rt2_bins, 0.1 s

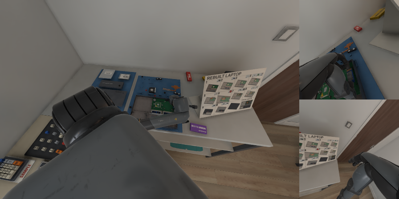R 582 -242 430, 0 0 -100, 100 0 0, 96, tips 17 -13 122, 29 106 123, 6 107 125, -18 107 121. L 493 217 35, 2 0 -100, -66 -75 -1, 23, tips 17 -18 108, 26 -72 109, 6 -45 64, -13 -42 57. Base. Head 48 55. Camera 99 53 661, 39 43 -82, 74 -68 0

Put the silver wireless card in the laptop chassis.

0 128 128 128 128 128 128 0 128 128 128 128 128 128 128 128 128 128 128 128 129 128 126 128 128 128 233 128 128 128 128 128 128 128 128 128 128 128 128 128 128 128 128 128
